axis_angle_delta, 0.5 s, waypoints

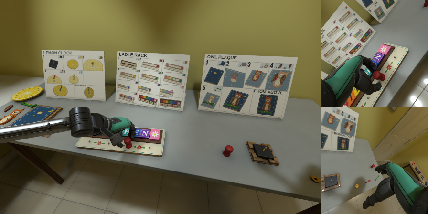R 421 -411 270, -1 0 -100, 69 -72 -1, 96, tips 15 -12 123, 21 106 124, 4 106 125, -13 107 122, -28 104 102. L 442 230 57, 3 3 -100, -94 35 -1, 40, tips 14 -19 124, 23 -74 125, 6 -74 125, -10 -41 65, -22 -40 57. Base. Head 11 32. Camera 149 18 494, 76 17 -63, 20 -98 -3

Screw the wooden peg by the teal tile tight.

right position: 0.0 0.0 0.0; thumb: 0.0 0.0 0.0
left position: 0.0 -0.1 0.1; rotation: -0.03 -0.03 1.00 56.0; gripper: 2.3; thumb: 0.1 -0.6 0.0; index: 0.0 1.1 0.0; middle: 0.0 1.1 0.0; ring: 0.0 0.1 0.2; little: 0.0 0.1 0.3
base: 0.0 0.0 0.0
head: 0.1 -0.1
